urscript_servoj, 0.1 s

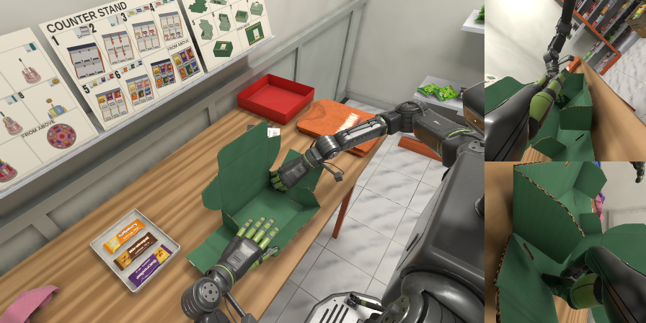R joints 66 51 -85 110 56 -33 -33, 513 -113 43, 62 -2 -79, 3 100 -1, 0, tips 17 41 124, 21 53 125, 5 53 125, -12 52 121, -27 50 108. L joints 17 54 -13 110 113 -71 -73, 395 190 109, 20 -45 -87, 7 89 -45, 29, tips 56 -104 74, 27 -143 96, 4 -153 102, -18 -145 98, -39 -121 87. Torso joints 379. Base. Camera 154 459 816, 49 -53 -70, -77 -64 -6
servoj([1.1594, 0.8914, -1.4900, 1.9160, 0.9772, -0.5712, -0.5802]) # right
rq_move(255) # right
set_thumb([0.017, 0.041, 0.124]) # right
set_index([0.021, 0.053, 0.125]) # right
set_middle([0.005, 0.053, 0.125]) # right
set_ring([-0.012, 0.052, 0.121]) # right
set_little([-0.027, 0.050, 0.108]) # right
servoj([0.2891, 0.9410, -0.2233, 1.9165, 1.9800, -1.2318, -1.2709]) # left
rq_move(177) # left
set_thumb([0.056, -0.104, 0.074]) # left
set_index([0.027, -0.143, 0.096]) # left
set_middle([0.004, -0.153, 0.102]) # left
set_ring([-0.018, -0.145, 0.098]) # left
set_little([-0.039, -0.121, 0.087]) # left
set_torso([0.379])
set_base([0.000, 0.000, 0.0000])

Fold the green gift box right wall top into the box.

servoj([1.1549, 0.8895, -1.4932, 1.9073, 0.9796, -0.5678, -0.5812]) # right
set_thumb([0.019, 0.064, 0.114]) # right
set_index([0.020, 0.038, 0.119]) # right
set_middle([0.005, 0.049, 0.123]) # right
set_ring([-0.012, 0.050, 0.120]) # right
set_little([-0.026, 0.049, 0.108]) # right
servoj([0.2782, 0.8735, -0.2640, 1.8059, 1.9512, -1.2594, -1.4056]) # left
rq_move(174) # left
set_thumb([0.057, -0.104, 0.074]) # left
set_index([0.027, -0.143, 0.097]) # left
set_ring([-0.018, -0.147, 0.096]) # left
set_little([-0.040, -0.123, 0.085]) # left
